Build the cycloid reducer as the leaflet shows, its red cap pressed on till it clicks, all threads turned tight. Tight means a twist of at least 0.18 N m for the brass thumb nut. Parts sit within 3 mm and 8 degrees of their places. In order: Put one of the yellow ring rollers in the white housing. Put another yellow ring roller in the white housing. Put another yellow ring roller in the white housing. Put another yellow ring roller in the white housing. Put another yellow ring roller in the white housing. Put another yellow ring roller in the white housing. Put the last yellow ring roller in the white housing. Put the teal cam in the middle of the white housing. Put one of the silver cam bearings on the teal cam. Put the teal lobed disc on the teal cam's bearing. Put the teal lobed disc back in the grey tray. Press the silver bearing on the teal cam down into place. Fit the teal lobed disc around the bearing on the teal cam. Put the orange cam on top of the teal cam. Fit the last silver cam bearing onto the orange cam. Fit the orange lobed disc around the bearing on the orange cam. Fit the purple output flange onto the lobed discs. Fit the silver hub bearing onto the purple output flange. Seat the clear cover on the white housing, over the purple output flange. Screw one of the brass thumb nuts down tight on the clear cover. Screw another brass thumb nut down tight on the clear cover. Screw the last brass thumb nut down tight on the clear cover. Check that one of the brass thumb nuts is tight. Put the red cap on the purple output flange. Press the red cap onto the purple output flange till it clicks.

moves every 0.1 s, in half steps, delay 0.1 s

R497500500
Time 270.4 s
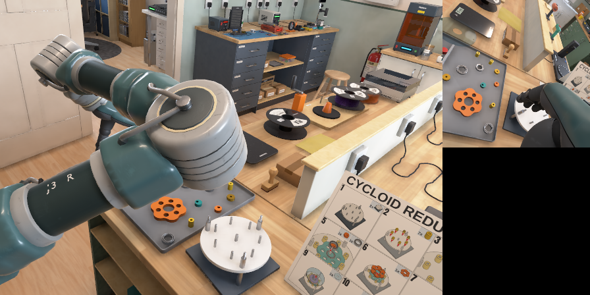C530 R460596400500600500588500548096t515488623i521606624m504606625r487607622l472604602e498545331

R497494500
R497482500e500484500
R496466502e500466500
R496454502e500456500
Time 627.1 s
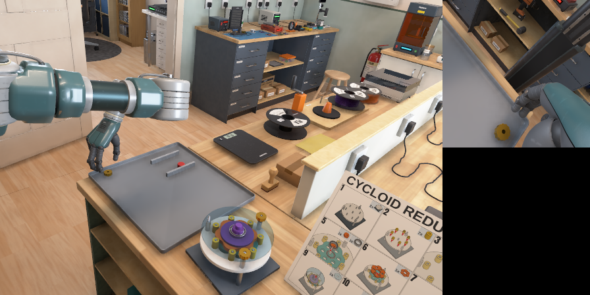C530 R426652467501600504453504412052t515516624i523583625m506583626r490540566l479539560e477576426

Rt500502500i500495500m500495500
Rt500503500i500497500m500497500
R498500499t500503500
R498504499t501509498i500494499m500494498r500500499l500500499
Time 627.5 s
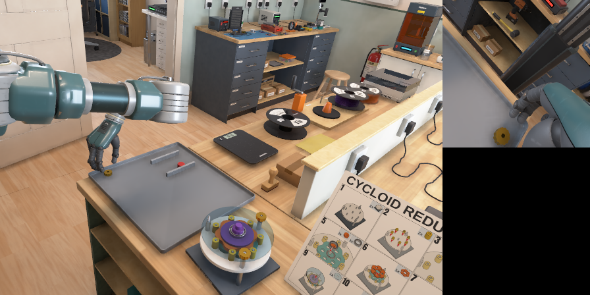C530 R426653466499600500452500412040t515518624i523574625m506574626r490540566l479539560e477577426

R498518499t500502500i500499500m500498500l499500500
R498532501m500501500l499500500
R498534501l500500501
R498528499r500500501l501500500
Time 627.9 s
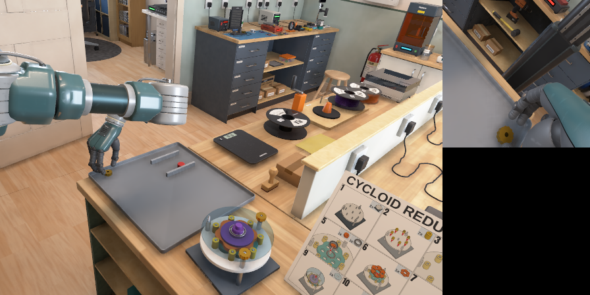C530 R426656466499600500452500412034t515522624i523571625m506571625r490540566l478539559e476579427

R498516499
hold
hold
Rt500503500i500497500m500498500
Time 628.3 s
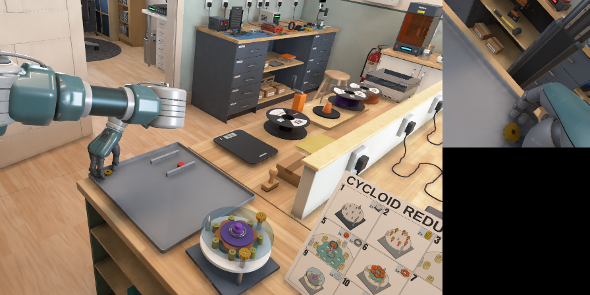C530 R426660466499600500452500412036t515521624i523572625m506573625r490540566l479539560e475581427

Rt500505500i500495500m500495500
Rt500505500
Rt500505500i500495500m500495500
Rt500504500i500495500m500495500
Rt500505500i500495500m500495500
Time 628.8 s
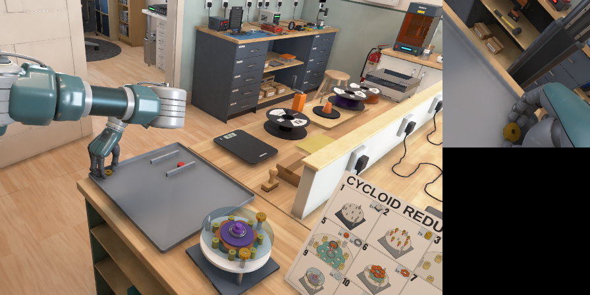C530 R426660466499600501452500412026t515526624i523567625m506568625r490540566l479539560e475581427

Rt500505500i500495500m500495500
Rt500500499i500499500m500495500
Rt501508498i500496499m500497499r500500499
Rt501517495i499493497m500494497r500500497l500500497
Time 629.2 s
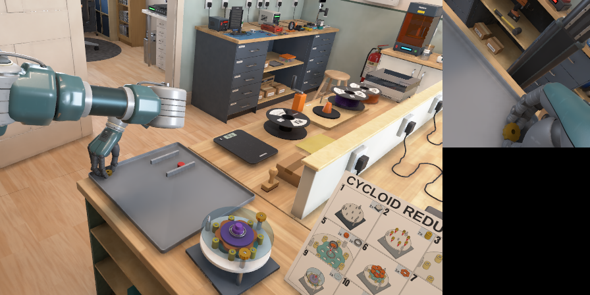C530 R426660466499600501452500412021t515527625i524563626m506563626r490540566l479539560e475581427

R498496499t502524493i498490497m500492496
R504478495500496500500t502522493i498490497r500500497l501500497
R513456485500490500500i498489497m499490496r500500497l501501497
R535448466500476500500r500500497
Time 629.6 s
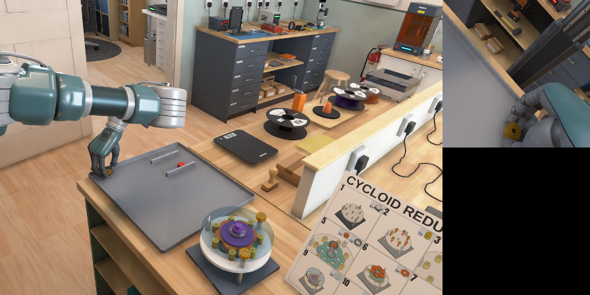C530 R426658466499600501452500412018t515530624i524563626m506563625r490540563l479539557e476580426

R559450448498462499500r500500497l500500498
R575460436498452499500r500500497l500500498
R580466432498448499500
R581470430498448499500e535454446
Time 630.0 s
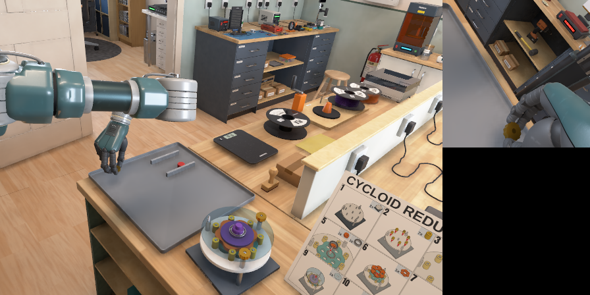C530 R438649456499600501475500403017t515530624i524563626m506563625r491540560l479540554e483572419

R581470430498448499500r499501498l500501498
R581470430499446498500
R581470430499446498500
R580470432498446499500i498488496r500501499l500501499
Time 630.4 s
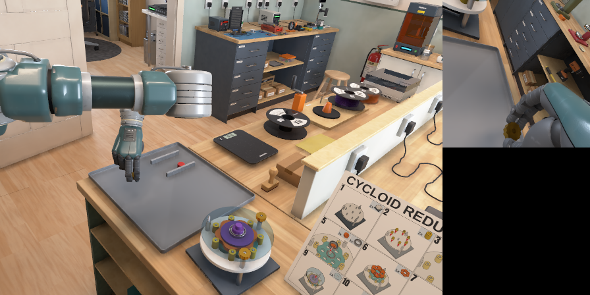C530 R455643442499600500512500401017t515530624i524563626m506563625r490540557l479541552e490563406

R581470430498448499500
R581470430500448500500
R581470430501446498500r500502499e508458386
R580472432499446498500
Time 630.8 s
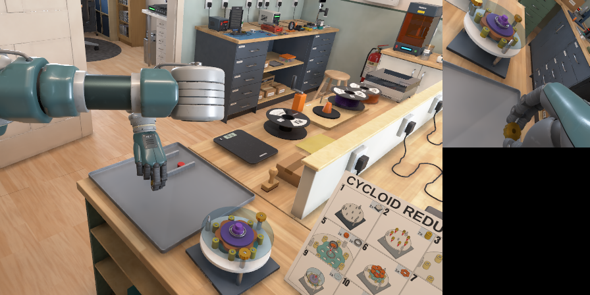C530 R473637427499600500548501413017t515530624i523563626m506563625r490541556l478542551e495555386

R580470432499446498500
R580470432500448500500
R578472431500446500500
R578476433501446498500e443540333
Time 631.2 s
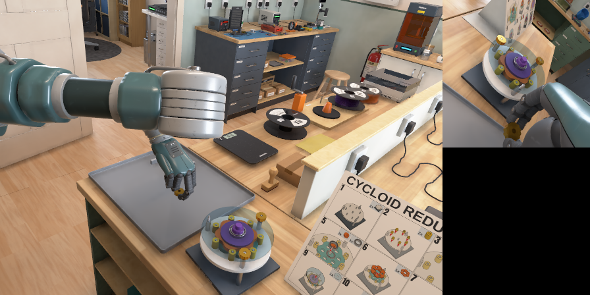C530 R490631413499600500578501437017t515530624i523563626m506563625r490543556l478542551e493549358

R575480436501450498500e430558346
R559498447499462498500e439548388
R539516466499476498500e460526436
R517518486499488498500e481512472
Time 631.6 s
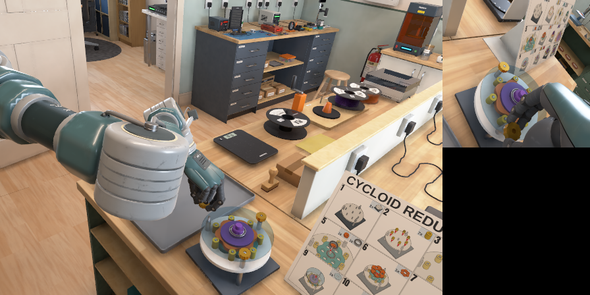C530 R505627400499600500594501467017t515530624i523563626m506563625r490543556l478542551e481557328

Re489506486
hold
hold
R498498499
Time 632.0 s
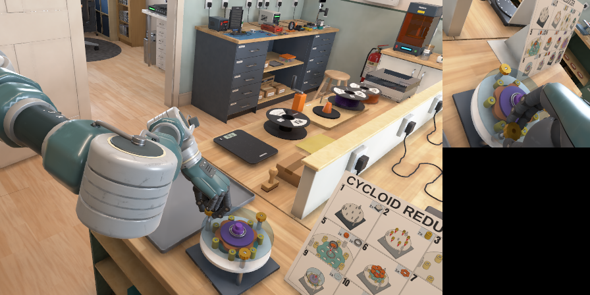C530 R508630398500600499596500472017t515530624i523563626m506563625r490543556l478542551e479559326

hold
R498500501502500499500
R498506501
R496508501503500497500
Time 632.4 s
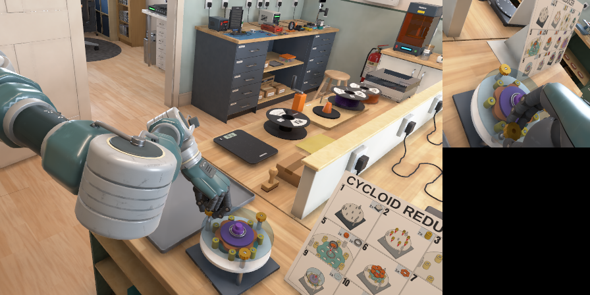C530 R508630398501600501596500472017t515530624i523563626m506563625r490543556l478542551e479559325

R498508499
R498506499
R498508499
R496508501
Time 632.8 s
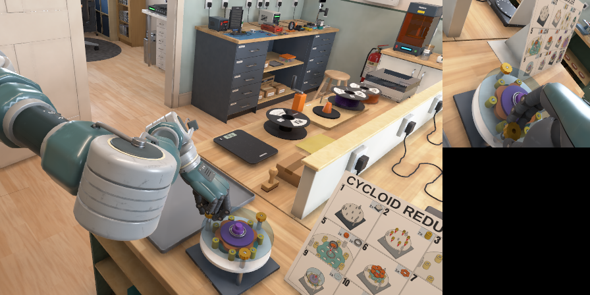C530 R508632398502600502596499472017t515530624i523563626m506563625r490543556l478542551e478559325

hold
hold
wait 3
R498496501
hold
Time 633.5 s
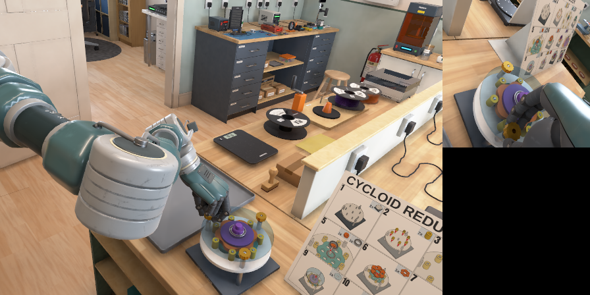C530 R508633398502600502596499472017t515530624i523563626m506563625r490543556l478542551e479559326

hold
hold
R498500501
hold
R498504501
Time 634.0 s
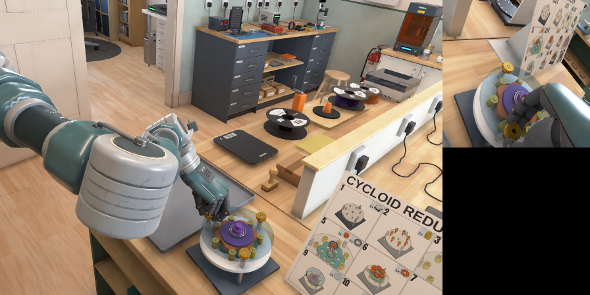C530 R508633399502600501596499472017t514530624i523563626m505563625r490543556l478542551e479559326

R496506501
hold
hold
R498498501
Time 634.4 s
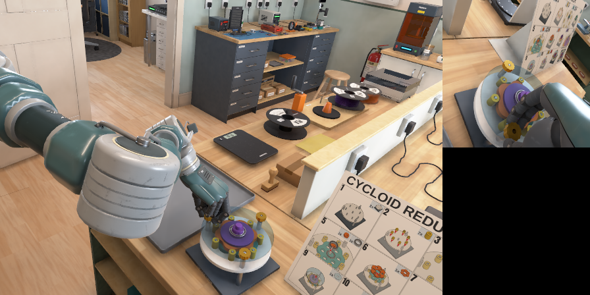C530 R508634398502600501596499472017t514530624i523562626m505563625r490543556l478542551e479559326

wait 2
R498498501500510500500
R498498501500522500500
R498498501500542500500
R498498499500562500500t505520494m500489495
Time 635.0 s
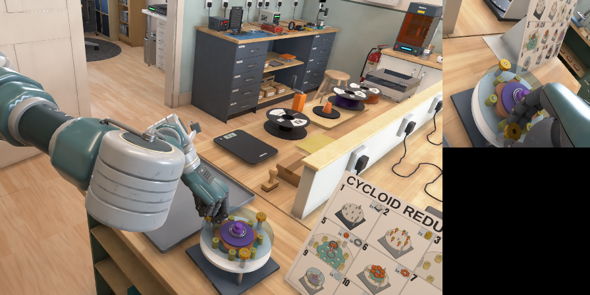C530 R508634399502600501592499462017t513530624i523562625m505563625r490543556l478542551e481559328

R500498500500588500500
R500498500500610500500
R500498500500622500500e533496574
R500498500500624500500
